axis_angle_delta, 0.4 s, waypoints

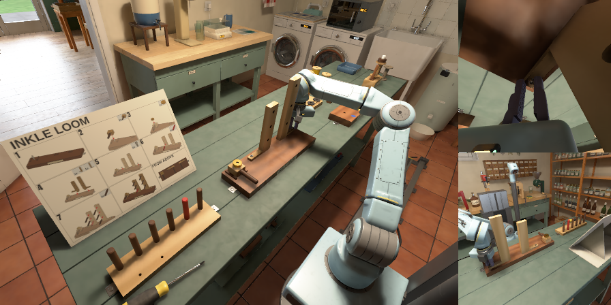R 513 -234 53, -1 3 -100, 66 75 2, 15. Camera 140 576 601, 51 -57 -65, -72 -70 5

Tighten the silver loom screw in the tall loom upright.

position: -0.1 0.1 0.6; rotation: -0.55 -0.01 0.84 0.3; gripper: 2.4
